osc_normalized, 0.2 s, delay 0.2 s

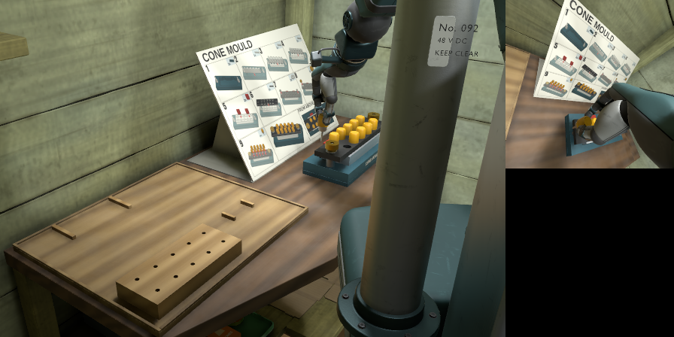R 553 209 162, -1 0 -100, 93 36 -1, 8, tips 16 30 124, 16 62 125, 7 45 63. Base. Camera -421 262 515, 89 8 -44, 10 -100 1

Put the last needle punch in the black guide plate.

[0.143, -0.108, -0.074, 0.006, -0.002, -0.063, 1.00, 0.000, 0.000, 0.000, 0.000, 0.000, 0.000, 0.000, 0.000, 0.000, 0.000, 0.000, 0.000]
